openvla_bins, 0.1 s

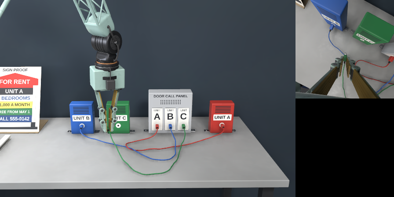R -161 108 1293, -3 94 34, 94 -9 34, 13. Base. Camera 584, 0 -95 -30

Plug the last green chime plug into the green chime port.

133 128 138 128 142 133 0 128 128 128
